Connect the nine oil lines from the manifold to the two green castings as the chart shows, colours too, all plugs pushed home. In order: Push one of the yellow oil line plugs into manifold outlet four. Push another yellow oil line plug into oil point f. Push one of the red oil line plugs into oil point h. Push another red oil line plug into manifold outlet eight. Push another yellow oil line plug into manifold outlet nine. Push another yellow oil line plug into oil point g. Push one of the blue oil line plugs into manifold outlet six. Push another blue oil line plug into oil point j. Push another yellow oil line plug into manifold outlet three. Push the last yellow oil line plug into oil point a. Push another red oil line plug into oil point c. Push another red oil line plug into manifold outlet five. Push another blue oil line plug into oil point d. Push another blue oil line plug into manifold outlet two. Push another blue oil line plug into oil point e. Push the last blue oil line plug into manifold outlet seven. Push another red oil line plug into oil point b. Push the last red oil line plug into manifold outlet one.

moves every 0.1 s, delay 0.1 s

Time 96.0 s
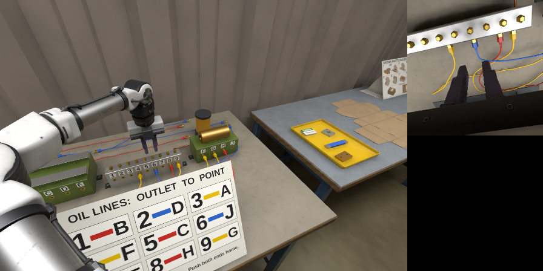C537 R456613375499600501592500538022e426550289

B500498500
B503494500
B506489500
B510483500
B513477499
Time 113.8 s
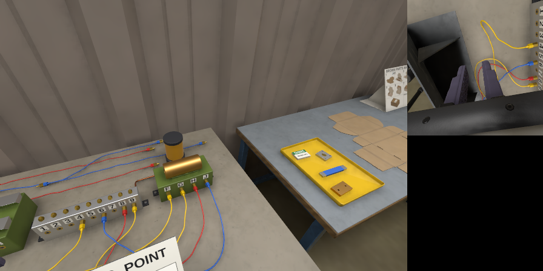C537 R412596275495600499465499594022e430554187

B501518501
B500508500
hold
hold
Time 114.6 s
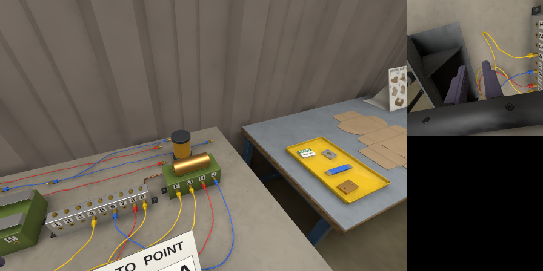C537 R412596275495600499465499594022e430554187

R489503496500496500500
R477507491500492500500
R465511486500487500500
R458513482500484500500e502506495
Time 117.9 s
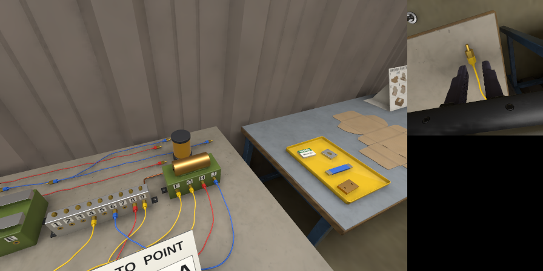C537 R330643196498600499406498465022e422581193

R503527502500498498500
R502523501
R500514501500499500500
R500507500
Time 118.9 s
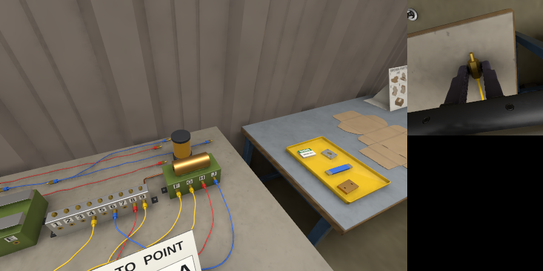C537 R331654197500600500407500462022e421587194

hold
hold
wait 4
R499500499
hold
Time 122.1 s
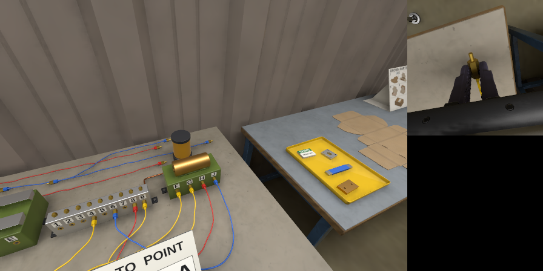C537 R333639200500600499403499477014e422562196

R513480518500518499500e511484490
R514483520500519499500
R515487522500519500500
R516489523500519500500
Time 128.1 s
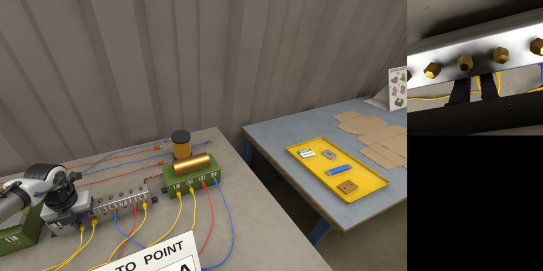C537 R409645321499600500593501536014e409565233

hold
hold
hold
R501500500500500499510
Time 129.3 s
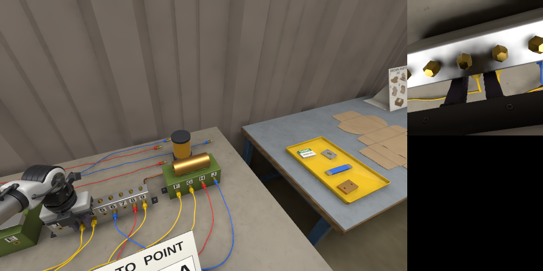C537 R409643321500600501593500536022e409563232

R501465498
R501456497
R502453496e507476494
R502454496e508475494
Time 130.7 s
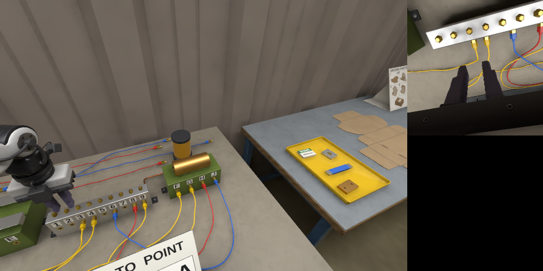C537 R410614318499600501593500536022e413549227

B502514500
B503519500
B504523500
B504526500
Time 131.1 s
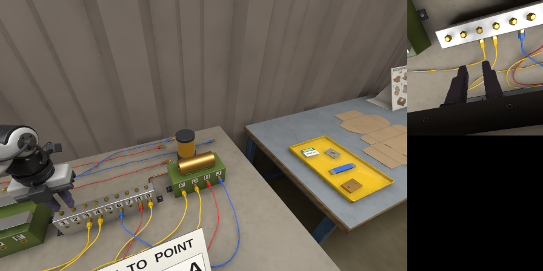C537 R410613318499600501593500536022e413549227

B504529500
B505533501
B505536501
B506538500
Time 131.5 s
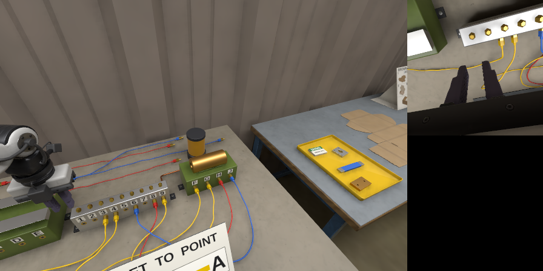C537 R410613318499600501593500536022e411549227

B506539500
B506541500
B506542500
B507544500
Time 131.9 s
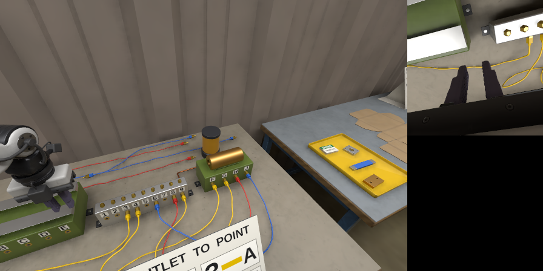C537 R410614318499600501593500536022e411549227

B507544501
R500500500 B507544501
B507543500
B507543500
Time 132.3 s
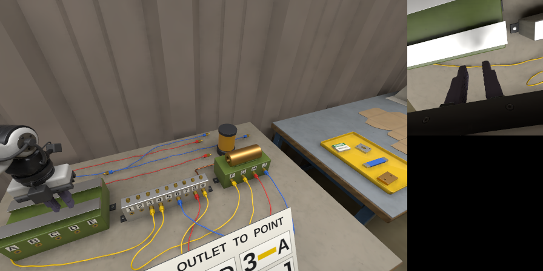C537 R410614318500600501593500536022e411549227

B506541500
B506539500
B506538500
B505536501
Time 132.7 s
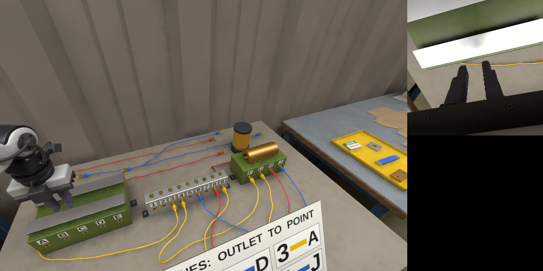C537 R410614318500600501593500536022e412549227

B505532501
B504529500
B504526500
B503522500
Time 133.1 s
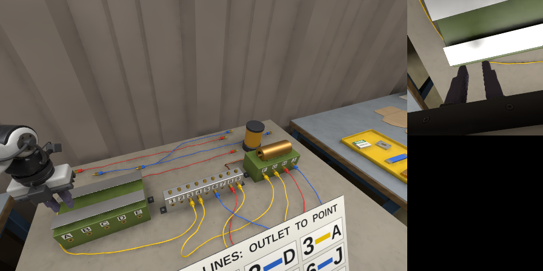C537 R410614318500600501593500536022e412549227

B503518500
B502515500
B502511500
B501506500
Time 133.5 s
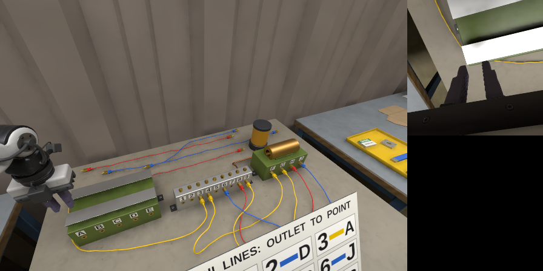C537 R410614318500600501593500536022e413549227

hold
hold
hold
hold
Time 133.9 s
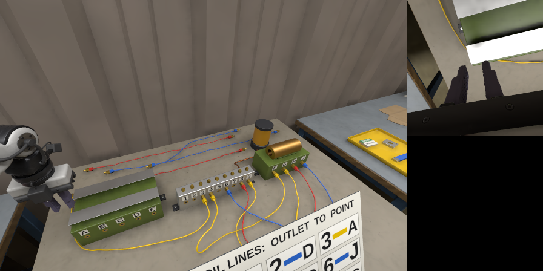C537 R410613318500600501593500536022e413549227

R491500509500499500500
R481500518500497500500
R472503528500496500500
R466506535500495500500e495507538
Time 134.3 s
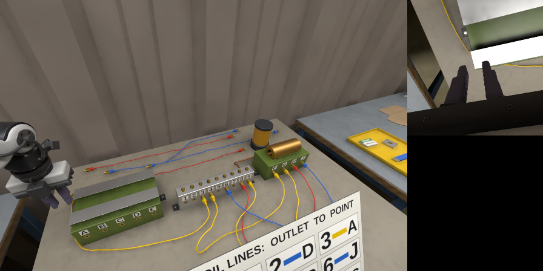C537 R404614324500600501592500539022e412552235

R463511537499494500500
R463515536499494500500
R466523534500494500500
R469531531500494501500e500523540
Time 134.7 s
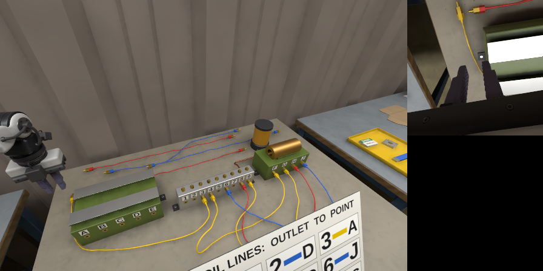C537 R387620341501600500588499547022e410559254

R474539525500494501500e502522534
R480542519501494501500
R488536512501496501500
R494526507
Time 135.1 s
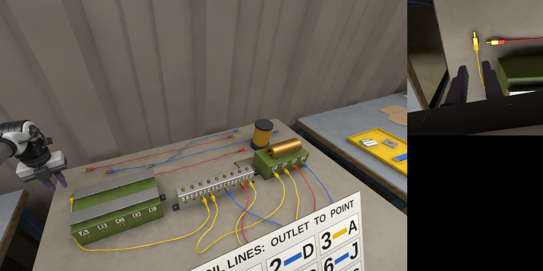C537 R379635349501600500584499554022e411569266

R497514503
hold
hold
hold
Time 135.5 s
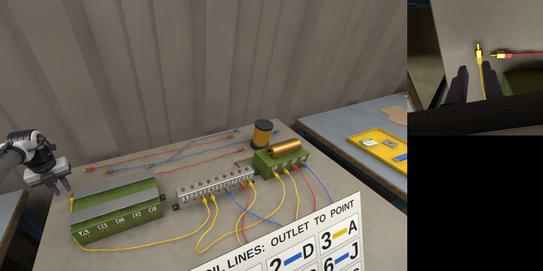C537 R378640350500600500584500554022e411571267

R502508500500503500500
R504518501500506500500
R504526501501507500500e499510500
R503527501501507501500
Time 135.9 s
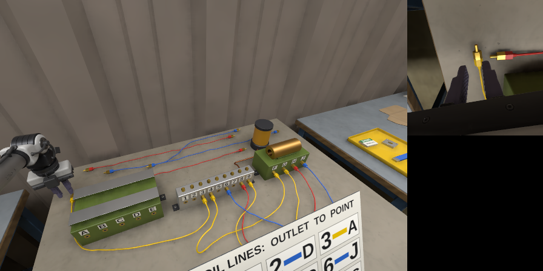C537 R379647351500600501588500548022e411574267

R501521500501505501500
R501514500
R500507500
hold
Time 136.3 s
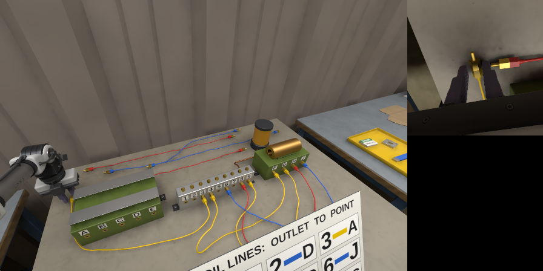C537 R379654351499600502590500544022e411578266

hold
R500500500500500500477
hold
hold
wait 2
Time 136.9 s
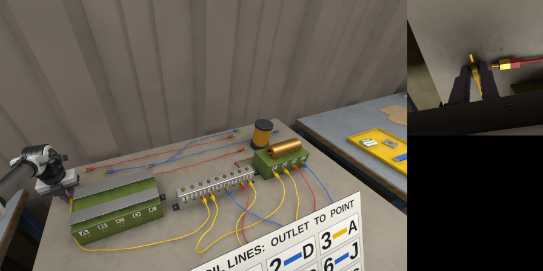C537 R379654351499600502590500544015e411578266

R500501500
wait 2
R500489500
R500475500
R500461499e500478497
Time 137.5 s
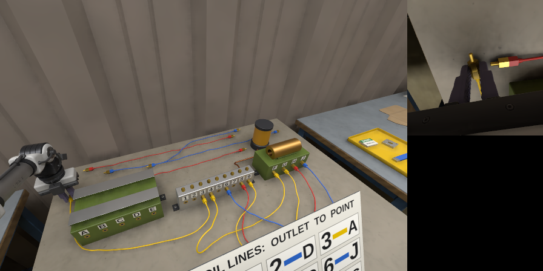C537 R379649351499600502590500544014e411575266

R501453498e501473496
R503448497499501500500e502473495
R505448493e502473492
R508450488500501499500e501474486
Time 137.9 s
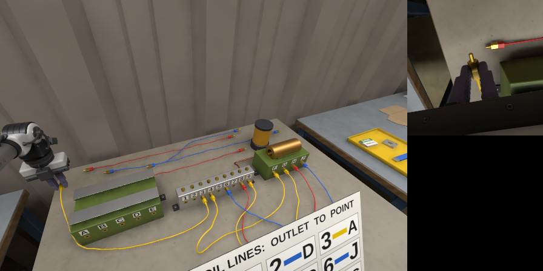C537 R380627349499600501590501544014e411564263

R512453483500501499500e501474481
R517457477e502474473
R522462472500501500500e502475467
R525470466500502499500e503478462
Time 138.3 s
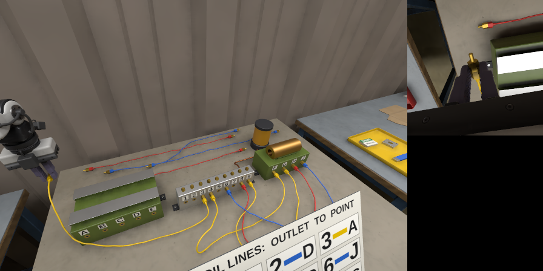C537 R387608339499600502591500542014e412552251

R528478463499502499500e502489459
R530486460e500501457
R531492459499501499500e503500456
R531496458e507496455
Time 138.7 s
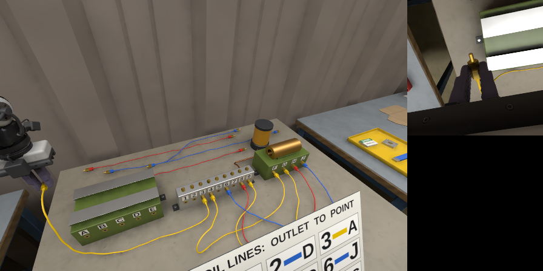C537 R400601322499600501592501540014e413549232

R532500457500501499500e509497456
R533504458e511499456
R533507459499501499500e512501458
R532512461499501499500e513504461
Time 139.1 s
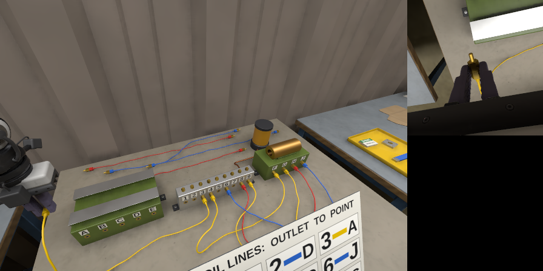C537 R416603302499600501592501539014e418548213

R530520464500501499500e513507464
R523530475500501499500
R515538488
R505544503499501499500
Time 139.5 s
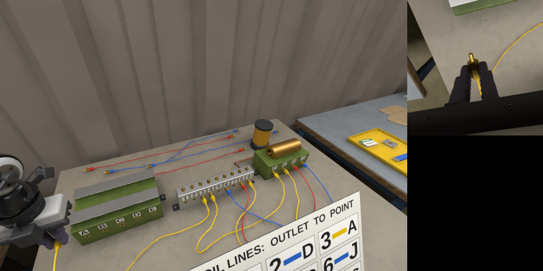C537 R424614293500600501593500538014e421553202

R497547514500502500500e487519515
R493548518e486520521
R492546519e486523522
R493540517e488522520
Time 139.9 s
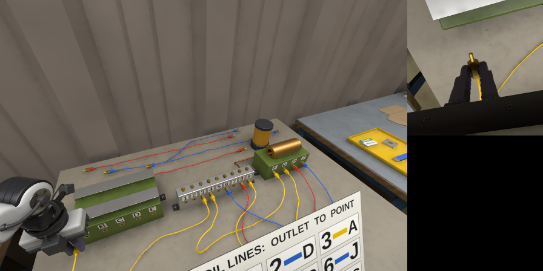C537 R422635300500600500593500536014e414563211

R495532514e492516516
R497519508
R498507503500500500500
hold
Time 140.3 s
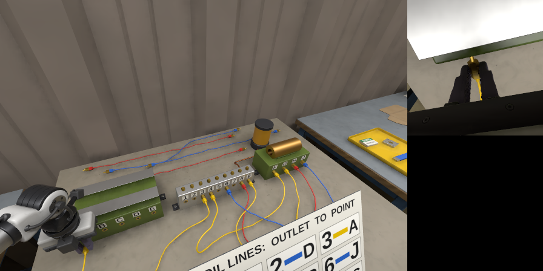C537 R420643304500600500593500536014e412567215

hold
hold
R499500503
R498500506
R497501507
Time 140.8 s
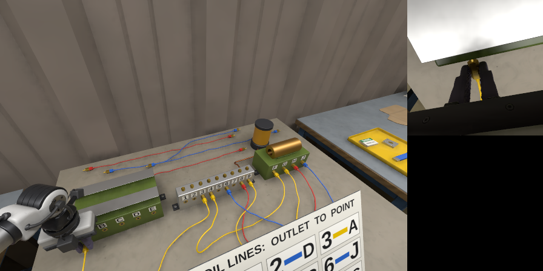C537 R419644306500600500593500536014e412567216

R496500508
R496500509
R496500510501501500500
R496500511
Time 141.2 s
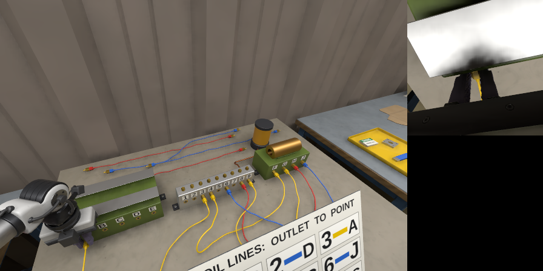C537 R418644308500600499593500536014e411568220

R496500512502500501500
R497500508
R498500505
R500500502
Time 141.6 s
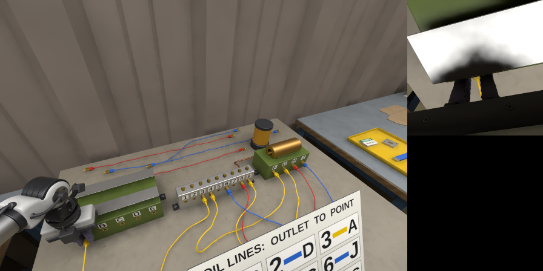C537 R418644309500600499593500536014e410568221

R501500499
R502500498
hold
hold
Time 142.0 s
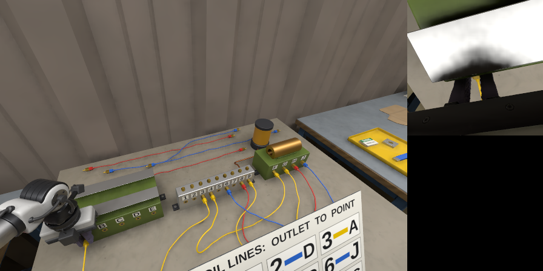C537 R418644308499600501593500536014e411568219

R501499499499501499510
R501499500499501499508
R501499500500500500500
hold
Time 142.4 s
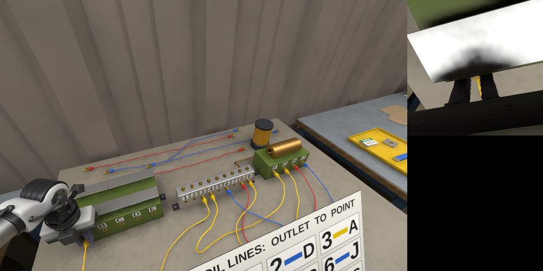C537 R418644309499600501593500536014e411568219

hold
hold
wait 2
R500489498
R501477497500499500500e503485496
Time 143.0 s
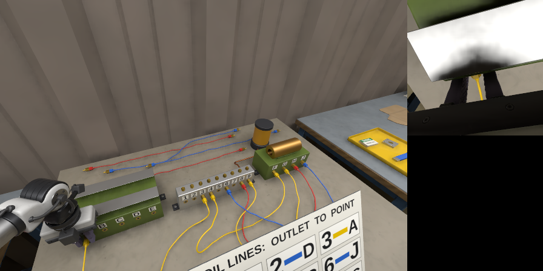C537 R418643308500600501593500536022e411567219

R500470498500495500500e504479497
R499469500499489501500
R498471502499485502500
R497472505499483502500
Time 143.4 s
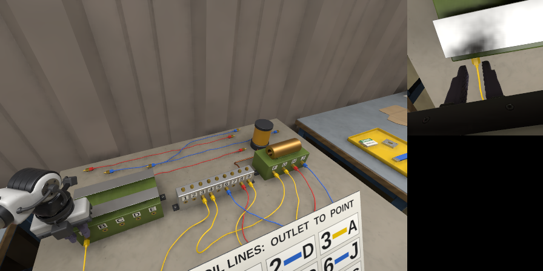C537 R418631308498600500589502546022e413559218

R495474509499482501500
R493476513498482501500
R490481517498482501500e500484522
R488485520498482502500
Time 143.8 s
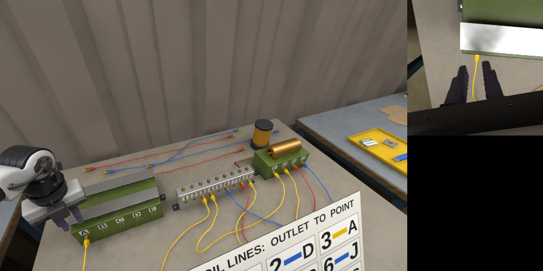C537 R416620312496600497573504568022e413553225

R487489522498482502500
R486492523499482501500
R486495523499482501500
R486497523498482501500e500495529
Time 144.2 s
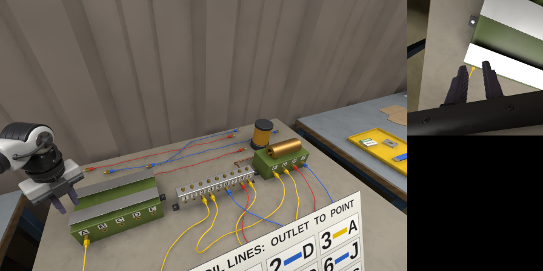C537 R410615322496600494552507585022e412550237

R486498524498482501500
R486499524498482502500
R486501524498482501500
R486503523498482501500
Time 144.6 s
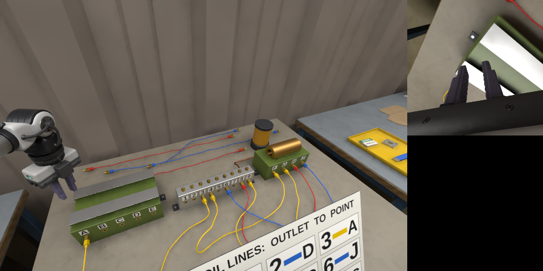C537 R404615332497599489526511596022e412550250

R486505523498482501500
R487507523498482501500e504505530
R488511522498483500500e504508530
R488514521498483500500e504512528
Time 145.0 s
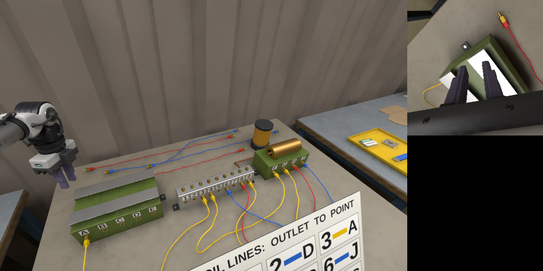C537 R398617343500599485499515599022e414554264

R489517519498482500500e504515528
R491518518499482500500e504516525
R492521516499482500500e505515521
R493523514498482500500e506516521
